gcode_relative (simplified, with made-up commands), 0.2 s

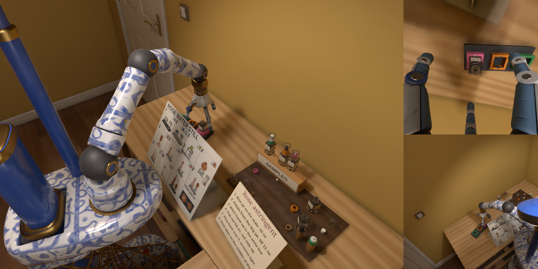R 501 367 129, 6 4 -100, -8 100 3, 142, tips 0 -82 147, 71 41 146, -71 41 146. Base. Camera 217 -645 978, 19 71 -68, 96 -29 -4

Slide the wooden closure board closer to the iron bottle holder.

G91 G1 X10.6 Y-25.4 Z8.7 A2.0 B-5.2 C4.1 S142.1
